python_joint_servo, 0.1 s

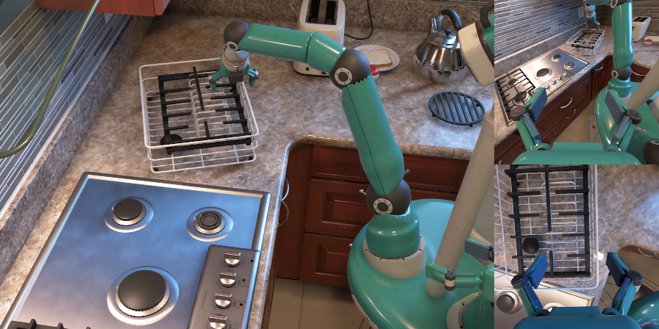R joints 61 4 73 -30 71 -122, 176 -703 1136, -18 -38 -91, -90 43 0, 96. L joints 2 -17 109 50 86 79, 296 107 1291, 5 -94 -35, -99 0 -15, 96. Torso joints 524. Camera 927 401 2058, -43 -60 -68, -81 59 0
right.servo_j([1.072, 0.068, 1.276, -0.524, 1.240, -2.133])
right.gripper.move(0.096)
left.servo_j([0.030, -0.295, 1.911, 0.868, 1.510, 1.373])
left.gripper.move(0.096)
torso.move(0.524)

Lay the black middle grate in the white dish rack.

right.servo_j([1.070, 0.063, 1.275, -0.521, 1.251, -2.137])
